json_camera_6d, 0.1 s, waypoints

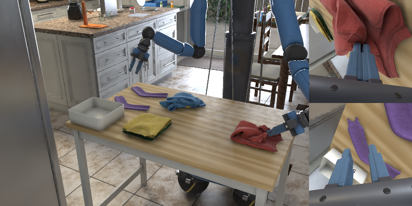R -119 -183 1808, -39 91 18, 89 32 32, 29. L 487 125 1340, -81 42 41, 34 90 -26, 3. Base. Camera 1505, -3 -91 -41
{"right": {"position": [-0.119, -0.183, 1.808], "rotation": [-0.230, -0.279, 0.933, 0.894, 0.319, 0.316], "gripper": 0.029}, "left": {"position": [0.487, 0.125, 1.340], "rotation": [0.484, 0.069, 0.873, 0.341, 0.903, -0.261], "gripper": 0.003}, "base": [0.000, 0.000, 0.000]}

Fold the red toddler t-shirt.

{"right": {"position": [-0.118, -0.183, 1.808], "rotation": [-0.232, -0.281, 0.931, 0.891, 0.323, 0.319], "gripper": 0.029}, "left": {"position": [0.487, 0.124, 1.339], "rotation": [0.486, 0.063, 0.872, 0.343, 0.904, -0.257], "gripper": 0.013}, "base": [0.001, 0.000, 0.000]}
